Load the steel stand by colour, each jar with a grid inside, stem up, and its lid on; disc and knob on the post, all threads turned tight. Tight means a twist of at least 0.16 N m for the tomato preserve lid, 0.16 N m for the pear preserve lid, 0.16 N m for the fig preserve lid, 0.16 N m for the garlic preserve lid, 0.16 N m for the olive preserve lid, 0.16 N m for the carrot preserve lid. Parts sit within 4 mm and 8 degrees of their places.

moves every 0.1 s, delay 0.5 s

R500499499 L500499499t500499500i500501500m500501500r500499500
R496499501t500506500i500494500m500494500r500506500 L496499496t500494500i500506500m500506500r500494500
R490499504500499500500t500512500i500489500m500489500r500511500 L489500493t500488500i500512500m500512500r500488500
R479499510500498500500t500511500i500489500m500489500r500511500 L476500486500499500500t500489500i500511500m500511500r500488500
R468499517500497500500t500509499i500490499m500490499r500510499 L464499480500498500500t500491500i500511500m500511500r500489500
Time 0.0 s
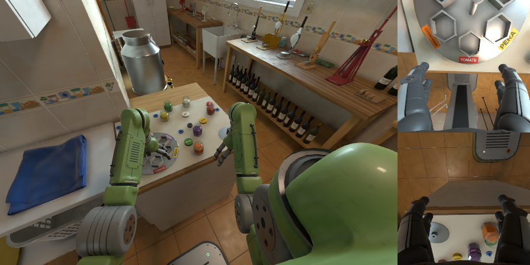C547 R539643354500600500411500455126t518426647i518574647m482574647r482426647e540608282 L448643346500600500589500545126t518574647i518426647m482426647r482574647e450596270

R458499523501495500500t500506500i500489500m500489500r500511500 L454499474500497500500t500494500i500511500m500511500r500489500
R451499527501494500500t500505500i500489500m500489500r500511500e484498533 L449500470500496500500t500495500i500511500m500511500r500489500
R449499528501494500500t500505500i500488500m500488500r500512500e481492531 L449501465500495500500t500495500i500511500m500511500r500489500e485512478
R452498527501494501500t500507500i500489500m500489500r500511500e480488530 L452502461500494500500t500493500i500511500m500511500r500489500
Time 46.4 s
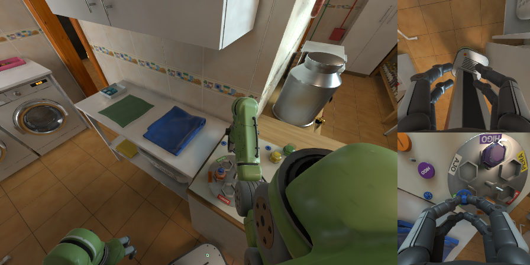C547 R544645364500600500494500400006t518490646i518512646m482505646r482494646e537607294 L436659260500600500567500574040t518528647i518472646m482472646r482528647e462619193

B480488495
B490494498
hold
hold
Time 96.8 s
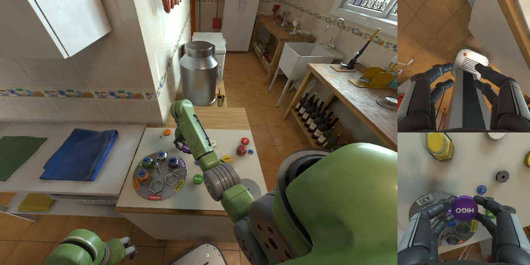C547 R485654372500600500590500456030t519479646i518525646m482526646r482477646e519609306 L436661259500600500567500574040t518528647i518472646m482472646r482528647e465620191

R491499492500498500500i502469487m502469488r502530487
R479499485500496500500i502469487m502469488r502530488
R468499477500494500500i502469487m502469488r502530488
R464499475500492500500i502469487m502469488r502530487
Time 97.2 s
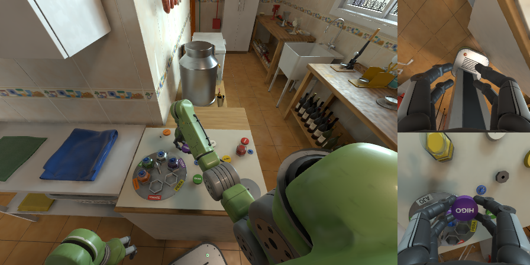C547 R485654372500600500590500456030t519479646i518525646m482526646r482477646e520609306 L436661260500600500567500574040t518528647i518472646m482472646r482528647e466620192

R468500478500491500500i502469487m502469488r502530487
R477502484500493501500i502469487m502469488r502530487
R487505490500495501500i502469487m502469488r502530487
R495504495i502469487m502469488r502530487
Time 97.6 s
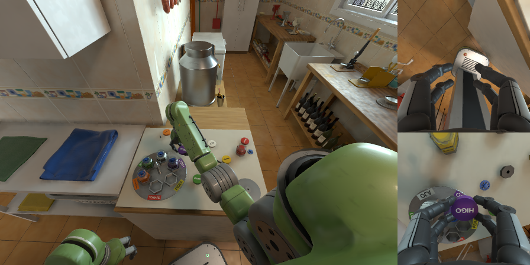C547 R478654368500600500591500459030t519479646i518525646m482526646r482477646e518609305 L436661260500600500567500574040t518528647i518472646m482472646r482528647e465620192

Ri502469487m503469488r503530487
Ri503469487m503469488r503530487
Ri503469487m503469488r503530487
Ri503469487m503469488r503530487
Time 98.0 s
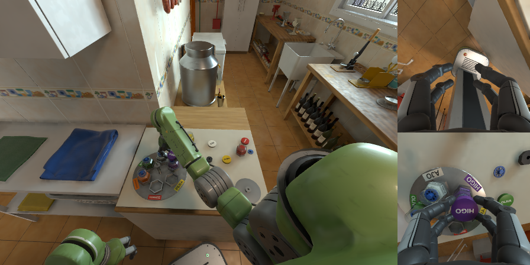C547 R467654361500600500595500469030t519479646i518525646m482526646r482477646e514610302 L436661260500600500567500574040t518528647i518472646m482472646r482528647e466620192

Ri503469487m503469488r503530487
R501500499i503469487m503469488r503530487
R502500500i503469487m503469488r503530487
Ri503469487m503469488r503530487
Ri503469487m503469488r503530487
Ri503469487m503469488r503530487
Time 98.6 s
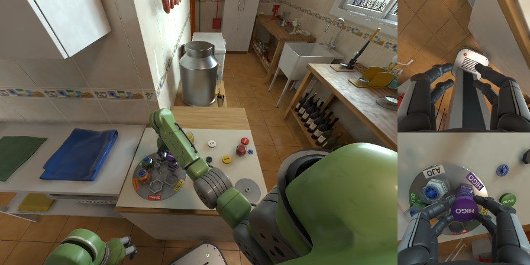C547 R466655360500600500596500471030t519479646i518525646m482526646r482477646e513610301 L436661260500600500567500574040t518528647i518472646m482472646r482528647e465620192

Ri503469487m503469488r503530487
R501500499i503469487m503469488r503530487
R501501499i503469487m503469488r503530487
R501503500i503469487m503469488r503530487
R501506500i503469487m503469488r503530487
R501508500i503469487m503469488r503530487
R501509499i503469487m503469488r503530487
R500508499i503469487m503469488r503530487
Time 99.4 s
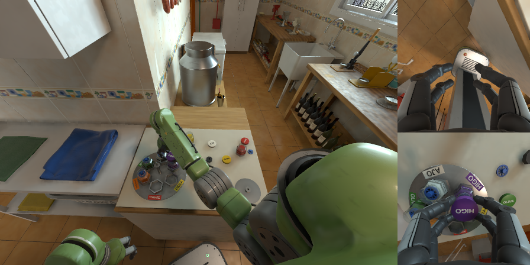C547 R466655360500600500596500471030t519479646i518525646m482526646r482477646e513610301 L436661260500600500567500574040t518528647i518472646m482472646r482528647e465620192

R500506499i503469487m503469488r503530487
R501504499500502500500i503469487m503469488r503530487
R501501500500511500500i503469487m503469488r503530487
R501500500500524500500i503469487m503469488r503530487
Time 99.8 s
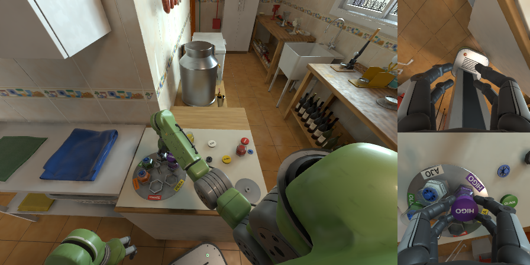C547 R466658360500600500596500471030t519479646i518525646m482526646r482477646e513612301 L436661260500600500567500574040t518528647i518472646m482472646r482528647e465620192

R501500500500538500500i503469487m503469488r503530487
R502500500501548500500i503469487m503469488r503530487
R502501500501553500500i503469487m503469488r503530487
R502501500500554500500i503469487m503469488r503530487
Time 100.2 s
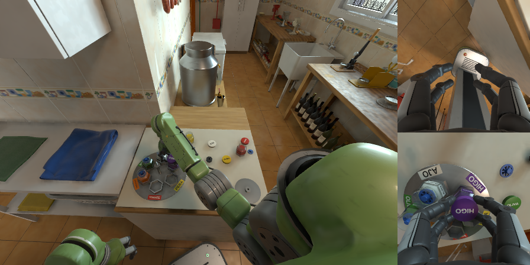C547 R466661360500600500595500470030t519479646i518525646m482526646r482477646e513613301 L436661260500600500567500574040t518528647i518472646m482472646r482528647e465620192

R502500500500554500500i503469487m504469488r503530487
R502500500500554500500i503469487m504469488r504530487
R502500499500554500500t498520492i504469487m504469488r504530487
R502500499500553500500i504469487m504469488r504530487
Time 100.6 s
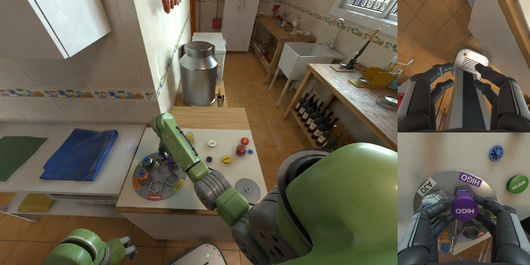C547 R466661360500600500570500429030t519479646i518525646m482526646r482477646e513616302 L436661260500600500567500574040t518528647i518472646m482472646r482528647e465620192

R501500499500553500500i504469487m504469488r504530487
R501500499500554500500i504469487m504469488r504530487
R501501499500554500500i504469487m504469488r504530487
R501501499500554500500i504469487m504469488r504530487e500504501
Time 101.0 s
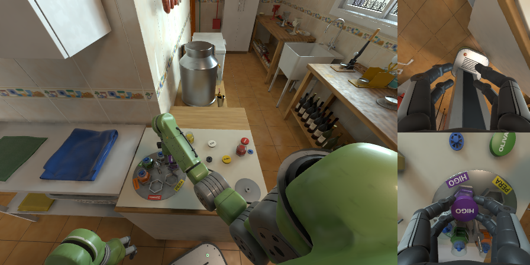C547 R467661360500600500501500400030t519479646i518525646m482526646r482477646e513619302 L436661260500600500567500574040t518528647i518472646m482472646r482528647e465620192

R501501499500554500500i504469487m504469488r504530487
R501501499500552500500i504469487m504469488r504530487e500501500
R501501499500547500500i504469487m504469488r504530487
R501501499500540500500i504469487m504469488r504530487
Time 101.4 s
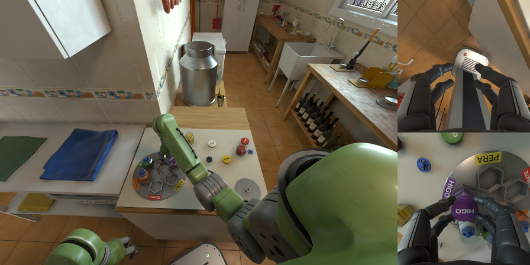C547 R467661360500600500432500427030t519479646i518525646m482526646r482477646e513622302 L436661260500600500567500574040t518528647i518472646m482472646r482528647e465620192

R501501499500531500500i504469487m504469488r504530487
R501501499500524500500i504469487m504469488r504530487
R501501500500516500500i504469487m504469488r504530487
R501500500500510500500i504469487m504469488r504530487
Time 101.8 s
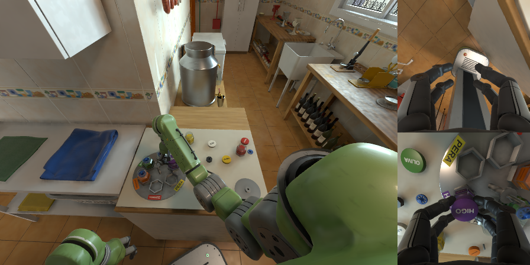C547 R467662360500600500400500494030t519479646i518525646m482526646r482477646e512624303 L436661260500600500567500574040t518528647i518472646m482472646r482528647e465621192

R501500500500506500500i504470487m504469488r504530487
Ri504470487m504469488r504530487
Ri504470487m504469488r504530487
Ri504470487m504469488r504530487
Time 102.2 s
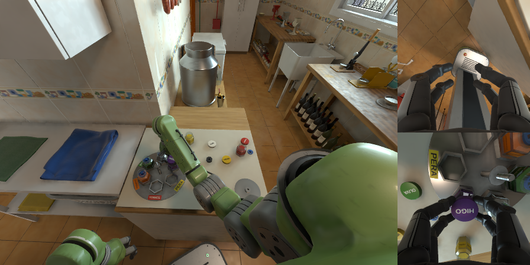C547 R467662360500600500408500540030t518478646i518525646m482527646r482477646e512625303 L436661260500600500567500574040t518528647i518472646m482472646r482528647e465621192

Rt500516494i503478492m503478492r503521492
Rt500505499i501493499m501493499r501507499
Rt500499500i500501500m500501500r500499500
Rt500499500i500501500m500501500r500499500
R501500499t500499500i500501500m500501500r500499500
Rt500499500i500501500m500502500r500498500
R501499499t500493500i500505500m500506500r500493500
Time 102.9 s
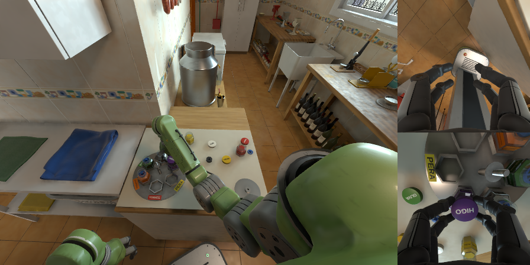C547 R467662360500600500411500546031t518477646i518525646m482527646r482477646e512625303 L436661260500600500567500574040t518528647i518472646m482472646r482528647e465621192

R501498499t500489500i500509500m500508500r500489500
R501495500t500492500i500510500m500506500r500491500
R501489500i500504500m500501500r500496500
R502483502i500500501
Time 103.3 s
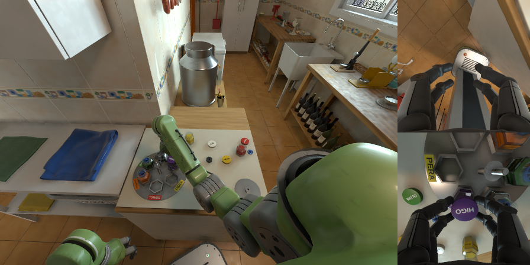C547 R467662360500600500412500548037t518474647i518528646m482529646r482475646e512625303 L436661260500600500567500574040t518528647i518472646m482472646r482528647e465621192

R506477510i500498500
R510476522500498500500t500501500
R517485537500496500500i500499500
R522497550500494500500
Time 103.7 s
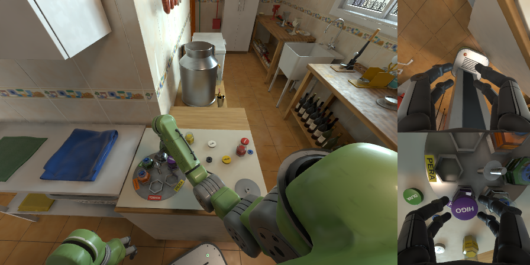C547 R467661360500600500412500548055t518465647i518536646m482536646r482465646e512625303 L436661260500600500567500574040t518528647i518472646m482472646r482528647e465621192

R525504557500492500500
R525506557501491500500
R524506553501490500500
R522505547501490501500
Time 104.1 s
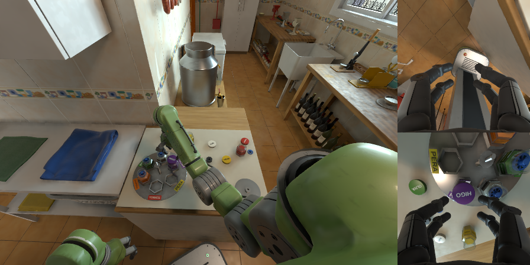C547 R470653366500600500411500546054t518465647i518535646m482535646r482465646e511619307 L436661260500600500567500574040t518528647i518472646m482472646r482528647e465621192

R517503537501492501500
R512502526502494501500
R508501517502495500500
R505501510
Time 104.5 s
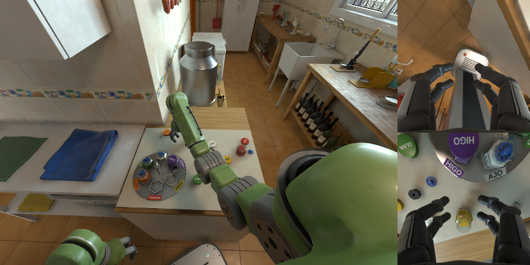C547 R479655388501600499407501536053t518465647i518535647m482535646r482465646e512613321 L436661259500600500567500574040t518528647i518472646m482472646r482528647e465621191

R502500504
Re500486501
hold
hold
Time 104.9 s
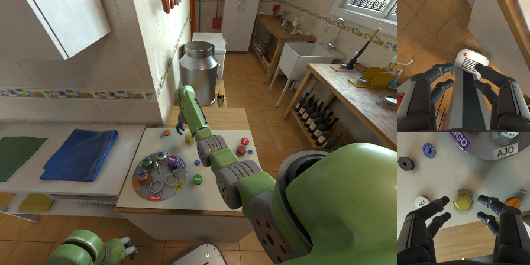C547 R486656403500600499403500526053t518465647i518535647m482535646r482465646e514605332 L436661259500600500567500574040t518528647i518472646m482472646r482528647e465621191

hold
hold
R500503499t501505500i500495500m500495500r500505500
R500509499
R500514499t500505500i500495500m500495500r500505500
